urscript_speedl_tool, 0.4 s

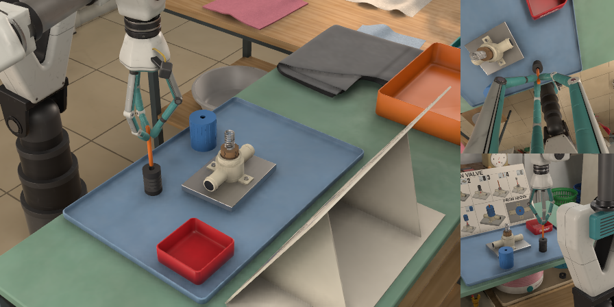R -153 700 1014, -3 100 0, -100 -3 -1, 3, tips 0 -6 199, 8 5 199, -7 4 199. Camera 843, 0 59 80, 100 1 0

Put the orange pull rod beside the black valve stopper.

speedl(in_tool([0.002, -0.002, 0.018, 0.00, 0.00, 0.00]), a=5)
rq_move(254)
set_thumb([0.000, 0.000, 0.000])
set_index([0.000, 0.000, 0.000])
set_middle([0.000, 0.000, 0.000])
